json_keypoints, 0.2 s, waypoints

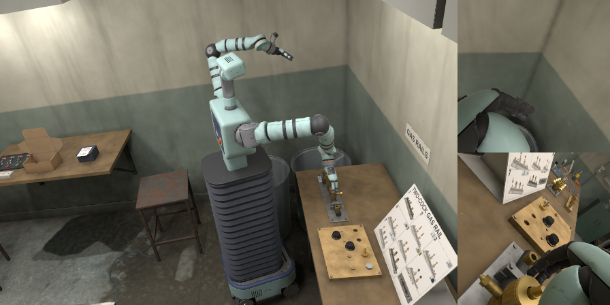R 393 -330 80, 0 -1 -100, -28 -96 1, 45, tips 13 10 105, 18 68 106, 4 68 105. L 427 238 597, 65 -54 -53, -41 -84 36, 81, tips 13 10 103, 18 -89 104, 3 -89 105. Base. Camera -292 -1665 1287, 12 84 -53, 96 -24 -16
{"right": {"points": [393.6, -329.7, 200.1, 402.4, -299.1, 79.9, 384.2, -361.5, 80.3], "thumb": [13.0, 10.3, 104.7], "index": [18.0, 67.8, 105.9], "middle": [3.7, 68.1, 105.3]}, "left": {"points": [349.4, 303.0, 661.0, 406.6, 195.5, 615.4, 447.8, 279.8, 579.2], "thumb": [12.7, 10.3, 103.3], "index": [17.8, -89.0, 104.3], "middle": [3.4, -89.5, 105.3]}, "base": [0.0, 0.0, 0.000]}

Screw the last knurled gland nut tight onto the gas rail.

{"right": {"points": [393.3, -329.9, 200.1, 400.8, -304.2, 79.9, 385.4, -356.8, 80.2], "thumb": [13.0, 15.3, 104.7], "index": [18.0, 61.8, 105.9], "middle": [3.7, 63.1, 105.3]}, "left": {"points": [348.9, 302.9, 661.1, 406.2, 195.4, 615.5, 447.4, 279.8, 579.4]}}
